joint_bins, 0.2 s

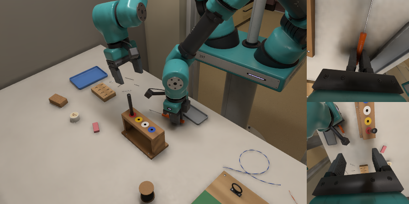R joints -16 41 85 -6 54 -66, 683 -107 204, 2 26 -96, 100 -9 0, 70. L joints -22 53 107 -36 33 -24, 602 24 18, 0 0 -100, -98 -20 0, 11. Camera 1120 442 690, -52 -54 -66, -67 74 -7

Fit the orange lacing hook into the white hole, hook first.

128 128 128 128 128 128 191 126 123 127 134 133 123 21
